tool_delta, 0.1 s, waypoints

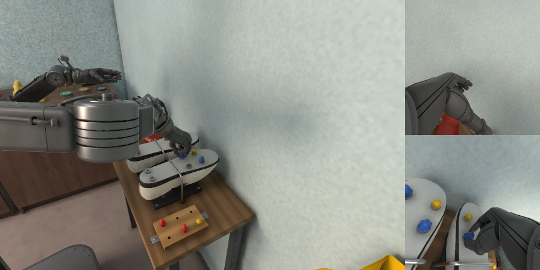R -57 457 607, -1 100 1, 99 0 11, 4, tips 13 28 104, 13 52 105, 6 37 54, -8 34 48, -18 34 44. L -368 291 901, 93 9 -36, -36 -2 -93, 81, tips 13 10 103, 18 -89 104, 3 -89 105, -11 -90 102, -24 -88 86. Base. Camera 592, 2 53 85, 100 -3 0

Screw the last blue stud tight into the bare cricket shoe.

R500500499499499515503t499499500i499502500m500500501r500500501l500499501 L500500500500500500500 B500500500
